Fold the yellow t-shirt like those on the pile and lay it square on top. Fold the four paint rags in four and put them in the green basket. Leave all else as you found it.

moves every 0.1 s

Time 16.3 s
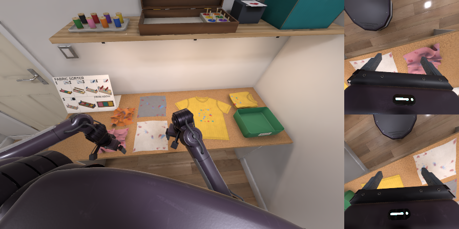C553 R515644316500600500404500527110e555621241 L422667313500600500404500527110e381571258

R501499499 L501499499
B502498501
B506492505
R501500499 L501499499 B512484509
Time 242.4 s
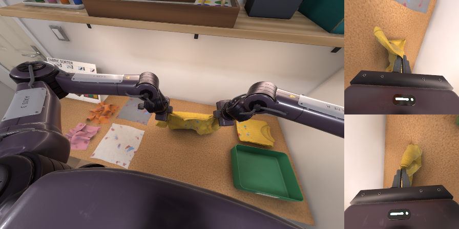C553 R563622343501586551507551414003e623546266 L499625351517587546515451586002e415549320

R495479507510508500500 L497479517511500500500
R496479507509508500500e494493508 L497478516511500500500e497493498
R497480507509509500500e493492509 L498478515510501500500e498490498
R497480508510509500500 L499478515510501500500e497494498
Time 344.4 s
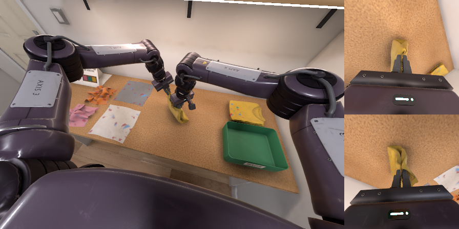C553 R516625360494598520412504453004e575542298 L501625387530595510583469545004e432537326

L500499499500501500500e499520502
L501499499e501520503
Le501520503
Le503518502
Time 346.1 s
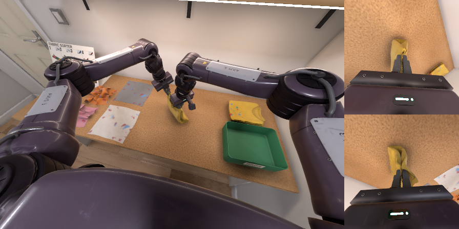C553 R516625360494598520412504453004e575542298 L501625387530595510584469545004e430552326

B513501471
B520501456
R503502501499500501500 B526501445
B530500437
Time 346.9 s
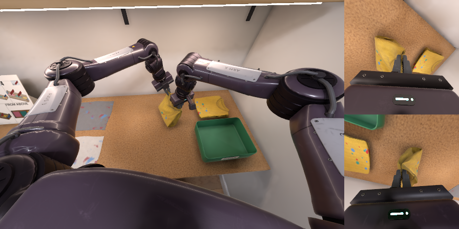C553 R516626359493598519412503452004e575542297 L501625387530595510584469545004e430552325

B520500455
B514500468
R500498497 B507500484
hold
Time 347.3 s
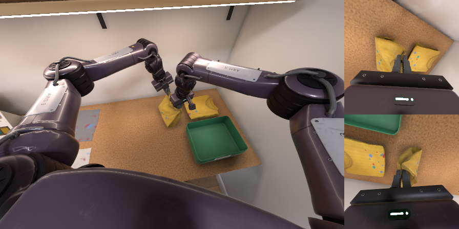C553 R515626359493598519412503452004e574542297 L501625386530595510584469545004e429552325

hold
hold
R502500500500501500500
hold
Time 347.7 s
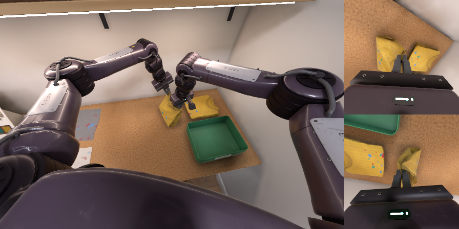C553 R516625360493598520412504453004e575542298 L501625387530595510584469545004e430552326

hold
hold
hold
hold
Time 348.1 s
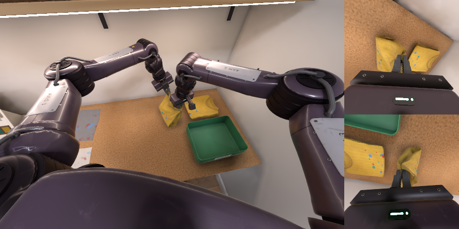C553 R516625360493598520412503453004e575542298 L501625387530595510584469545004e430552326

hold
hold
hold
hold
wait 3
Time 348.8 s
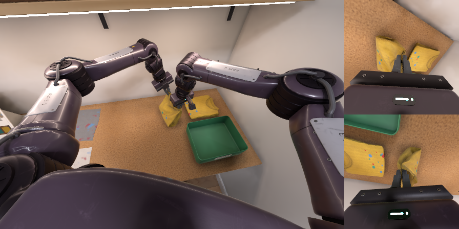C553 R516625360493598520412503453004e575542298 L501625387530595510584469545004e430552326

B500500499
B504500491
B511500475
B519500457
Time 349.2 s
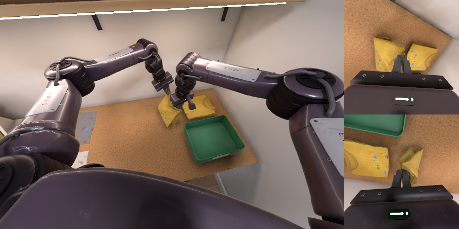C553 R517625360494598520412504453004e574542299 L502624388531595510584468545004e429552325

B524499446
B526499442
B524499445
B520499455
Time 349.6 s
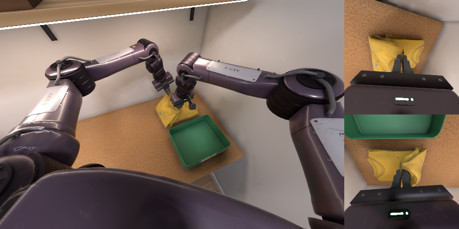C553 R516626359493598519412503453004e573542297 L501625386530595509584469545004e428552322

B512500471
B504500489
hold
hold
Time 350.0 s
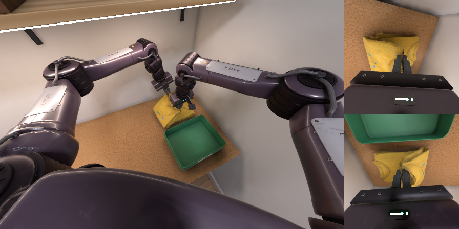C553 R516625359493598520412504453004e575542298 L501625387530595510584469545004e430552326

hold
hold
hold
hold
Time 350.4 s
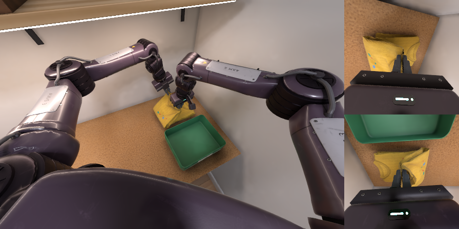C553 R516626360493598519412503453004e575542297 L501625387530595510584469545004e430552326

hold
hold
hold
hold
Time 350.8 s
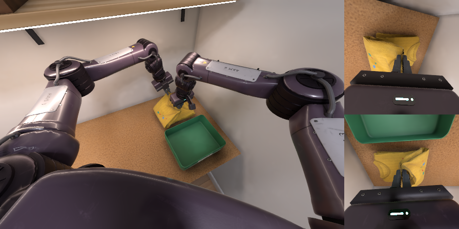C553 R516625360493598520412503453004e575542298 L501625387530595510584469545004e430552326

hold
hold
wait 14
R501498499 L501498498
R501496499 L501497498501500499500
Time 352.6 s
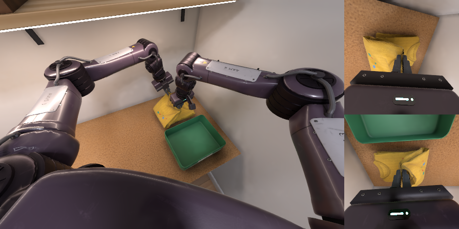C553 R516625360493598520412503453004e575542298 L501625387530595510584469545004e430552326

R501493498501500499500 L500494499502500498500
R500491498502501497500 L500491499502501497500
R500490498502501497500 L500490498502501496500
R500491499e493489500 L500491498502500496500
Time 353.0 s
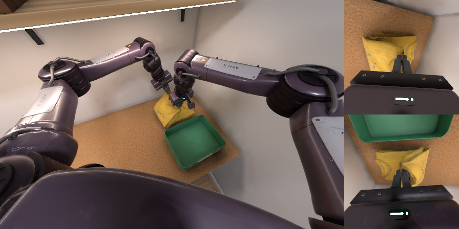C553 R516622359496598522412507453004e574540298 L501622387534593512582464544004e426552325

R501493499501500499500 L500493499502500497500
R501495499501500499500 L501495499
hold
hold
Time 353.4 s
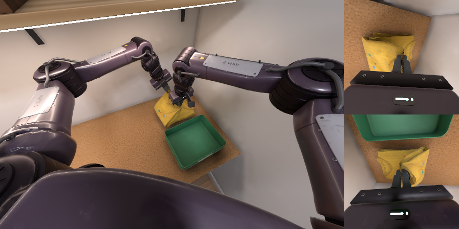C553 R516620360498597522412509453004e573537297 L501620387537592514581461543004e425552324

R501499498
hold
hold
hold
R501498499 L501498498501500499500
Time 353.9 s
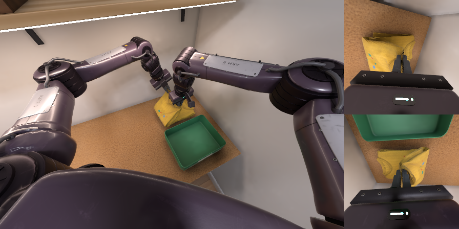C553 R516620360498597522412509453004e573537297 L501620387537592514581461543004e425552324

R501497499501501499500 L501496499
R500494498501501498500e492493500 L500494499501500498500
R500492498501500498500e492488499 L500492498502501497500
R500490498502500498500e493489499 L500491497502501497500
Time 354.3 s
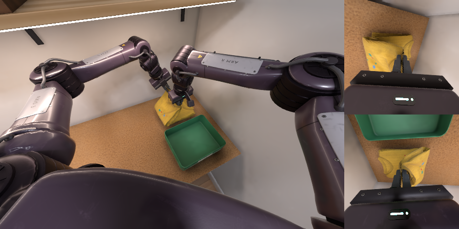C553 R516619360499597523412510454004e571533297 L501619387539591515580459543004e422552323

R501491498502500498500e493490499 L500491498502500497500
R501494498501500498500 L501493499
R501496499 L501496498501500499500
R501498499
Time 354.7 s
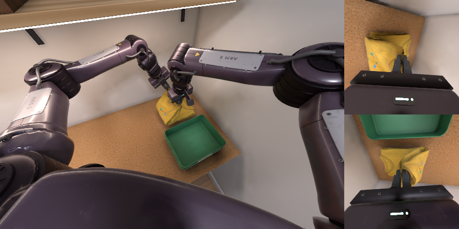C553 R516616360502597525413514453004e570530297 L501615387542589517579455542004e420552322

hold
hold
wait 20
R502500499 L502499499
R503500499 L503500500
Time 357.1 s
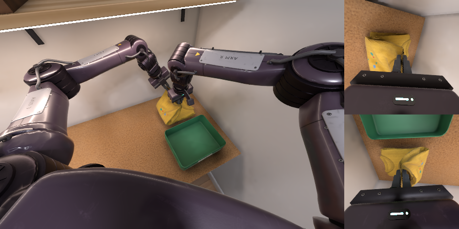C553 R516616360502597525413514453004e570530297 L501616387542589517579455542004e420552322

R505502500 L505502501
R507504502 L507504502500500501500
R509506503500501501500 L509505503499501502500
R511507503 L511507504499501502500
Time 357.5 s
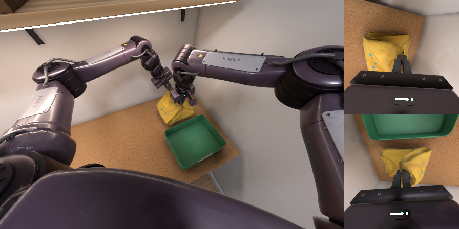C553 R518618361502597525412513454004e572531297 L504618389541590516580456542004e424552324

R513509504 L512509504499500502500
R513511505 L512511504499500502500
R511512504500500501500 L512512504500500502500
R510513504 L511512504500500503500
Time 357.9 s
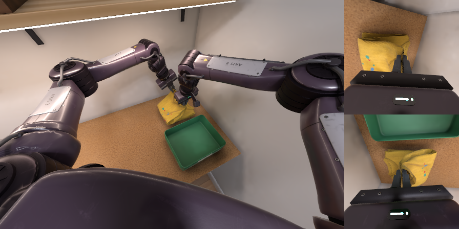C553 R524623364501597524412512453004e574534297 L509623391538592514581460543004e432553326

R511513504500501501500 L510513504499501503500
R510514503 L510514503499501503500
R509515503 L509515503499500503500
R508516503499501501500 L508515502499500503500
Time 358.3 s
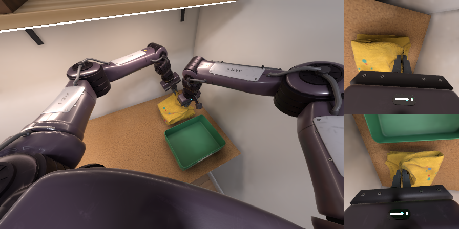C553 R528630366500597524412511454004e576538297 L513630394533594512583465543004e442554328

R507516502 L507515502499500503500
R506516501500500501500 L506515502499500503500
R505515501 L504515501499500503500
R504513501 L504513500499501503500
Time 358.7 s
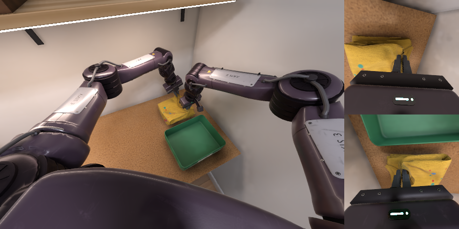C553 R530638367499597523412510454004e576543297 L516638395529595510584469544004e451556329

R503510500 L503510499499500502500
R502507499 L502507498499500502500
R502505499500500501500 L500505497
R502503499 L500503497
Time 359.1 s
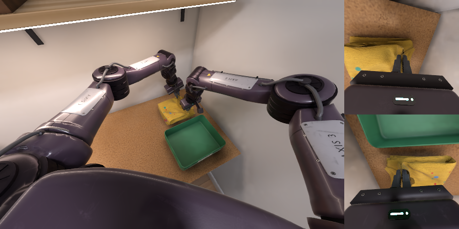C553 R531641368498597523412509454004e576546297 L516641395527596509585472544004e457557328

R501501499
hold
hold
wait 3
L500499496
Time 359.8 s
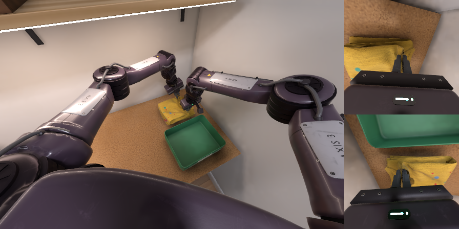C553 R531641368498597523412509454004e576546297 L516641395527596509585472544004e458558328

hold
hold
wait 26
R501499498500501500509 L500499497500500501509
Re495498501
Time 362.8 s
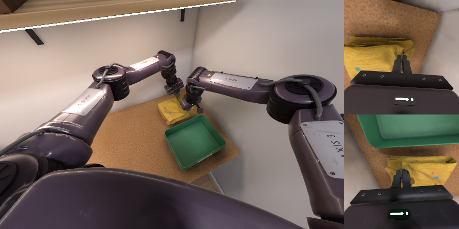C553 R531641368498597523411509454004e576546297 L516641395527596509585472544004e458558328

R501500498500500500510 L500499497500500500510
R500501499500499500507 L500500497500500500508
R500502499500500500509 L500502497500500500513
R502500499 L501500498
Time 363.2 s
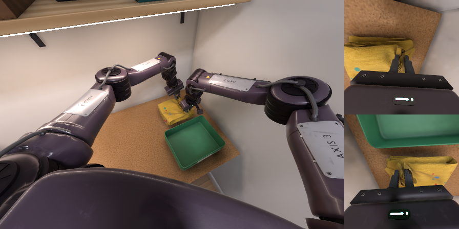C553 R531644368498597522412509454014e575547298 L517643395527596508585472545014e459559328

R504499499501500499517 L502499499501500499516
R505499500501500498500 L504498499501500498500
R505499500501500498504 L504499499501500498518
R504499501501500498500 L503499499501500498500
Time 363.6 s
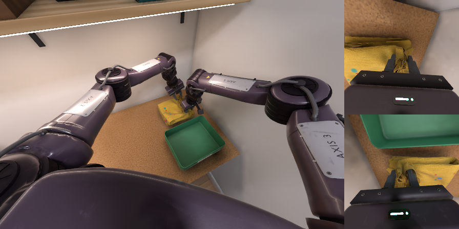C553 R533644368500597524412511454032e575547298 L518644396529595509584470544033e459559328

R504499501501500498500 L503499499
R503499500 L502499498501500499500
R503499499501500499500 L502499498
hold
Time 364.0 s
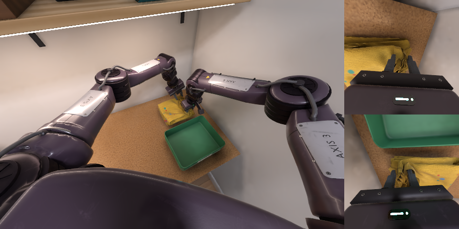C553 R534644369502597525412514454032e575547298 L519644397531595510584468544033e458560328

R501499499
hold
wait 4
R500499498
L500499497
